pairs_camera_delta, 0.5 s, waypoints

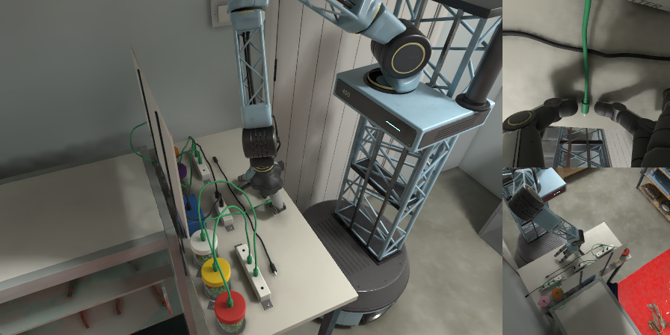R 56 108 1108, 12 63 77, -51 -62 59, 25, tips 0 -25 158, 30 124 157, 0 23 160, -30 125 157. Camera 1678, 1 -74 -67

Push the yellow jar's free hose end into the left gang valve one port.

position x=+0 y=+0 z=+0 rotation rx=+0.0 ry=+0.0 rz=+0.1 grip=-8 thumb thumb_x=+0 thumb_y=+5 thumb_z=-1 middle middle_x=+0 middle_y=-5 middle_z=+0 ring ring_x=+0 ring_y=+1 ring_z=+0
